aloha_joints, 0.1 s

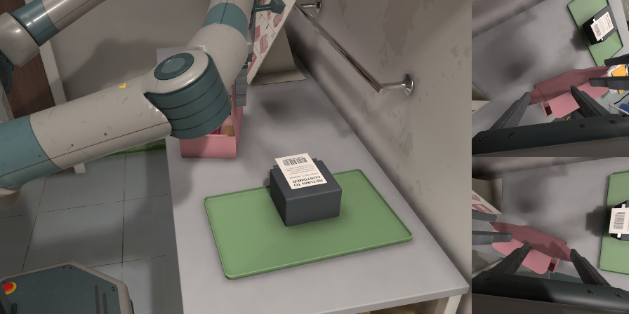R joints 109 23 -88 87 -69 82 -103, 640 -7 937, 6 31 -95, -18 -93 -31, 105. L joints 114 23 -108 58 131 -95 2, 706 154 937, -16 -26 -95, -50 -81 31, 105. Torso joints 472. Base. Camera 364 -959 1412, 22 79 -57, 96 -29 -4
[1.990, 0.400, -1.877, 1.014, 2.280, -1.650, 0.042, 0.82, 1.896, 0.398, -1.535, 1.520, -1.212, 1.431, -1.792, 0.82, 0.472, 0.000, 0.000, 0.000]

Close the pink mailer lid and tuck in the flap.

[2.013, 0.453, -1.896, 1.127, 2.272, -1.570, 0.219, 0.82, 1.921, 0.398, -1.568, 1.582, -1.245, 1.401, -1.596, 0.82, 0.472, 0.000, 0.000, 0.000]
